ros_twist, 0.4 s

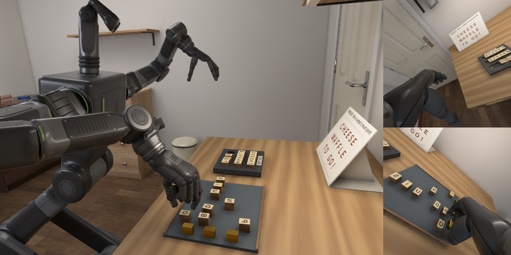R 397 -303 58, 0 0 -100, 98 -17 0, 18, tips 15 24 124, 15 70 125, 6 44 74, -10 40 66, -21 39 59. L 389 319 283, 0 0 -100, -100 0 0, 96, tips 15 12 123, 21 -106 124, 4 -106 125, -13 -107 122, -28 -104 102. Base. Camera 508 -850 406, -14 95 -28, 99 14 -5

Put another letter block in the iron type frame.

right_twist: {linear: {x: 0.003, y: 0.003, z: -0.002}, angular: {x: 0.00, y: 0.00, z: 0.00}}
right_gripper: {position: 0.018}
right_thumb: {thumb_x: 0.000, thumb_y: 0.000, thumb_z: 0.000}
right_index: {index_x: 0.000, index_y: 0.000, index_z: 0.000}
right_middle: {middle_x: 0.000, middle_y: 0.000, middle_z: 0.000}
right_ring: {ring_x: 0.000, ring_y: 0.000, ring_z: 0.000}
right_little: {little_x: 0.000, little_y: 0.000, little_z: 0.000}
left_twist: {linear: {x: 0.000, y: 0.000, z: 0.000}, angular: {x: 0.00, y: 0.00, z: 0.00}}
left_gripper: {position: 0.096}
left_thumb: {thumb_x: 0.000, thumb_y: 0.000, thumb_z: 0.000}
left_index: {index_x: 0.000, index_y: 0.000, index_z: 0.000}
left_middle: {middle_x: 0.000, middle_y: 0.000, middle_z: 0.000}
left_ring: {ring_x: 0.000, ring_y: 0.000, ring_z: 0.000}
left_little: {little_x: 0.000, little_y: 0.000, little_z: 0.000}
cmd_vel: {linear: {x: 0.000, y: 0.000}, angular: {z: 0.000}}
